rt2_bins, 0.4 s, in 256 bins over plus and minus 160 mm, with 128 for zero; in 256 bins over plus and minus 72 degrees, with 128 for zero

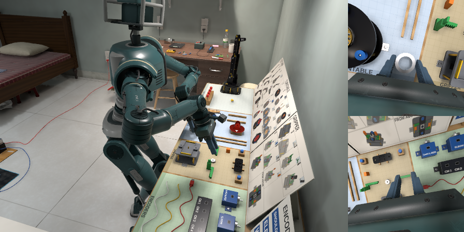R 364 -334 935, 40 -13 -91, -30 -95 1, 27. L 315 -12 835, 34 -10 -93, -29 -96 0, 50. Base. Camera 188 -1161 1547, 1 87 -49, 100 0 2

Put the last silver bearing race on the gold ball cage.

0 128 128 128 128 128 128 193 156 179 160 128 128 128 161 128 128 128
